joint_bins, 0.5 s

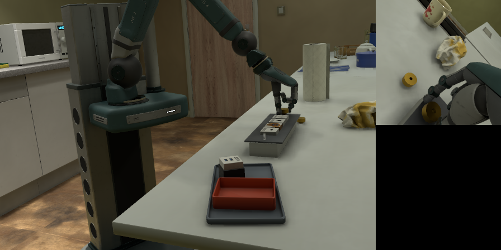R joints -39 18 122 3 0, 451 331 59, 0 0 -100, 78 62 0, 4, tips -3 32 125, 32 60 126, 6 44 71. Torso joints 470. Base. Camera 1216 -565 318, -80 55 -24, 58 81 -8

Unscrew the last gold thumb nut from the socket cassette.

128 128 128 128 128 46 142 122 128 114 133 128 128 128 128 128 128 128 128
